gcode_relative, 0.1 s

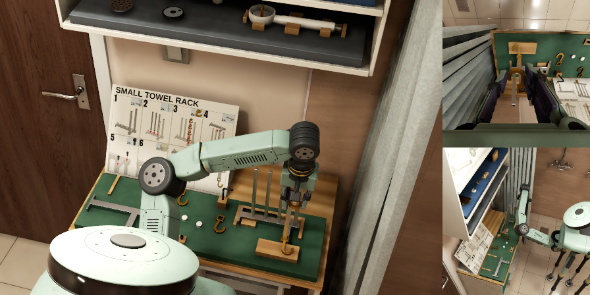R 621 -254 269, 14 0 -99, 2 100 0, 33. Base. Camera -354 -265 1375, 71 15 -69, 22 -97 1

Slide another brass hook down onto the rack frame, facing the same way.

G91 G1 X0.1 Y0.1 Z-6.9 A0.0 B0.0 C0.0 S0.1
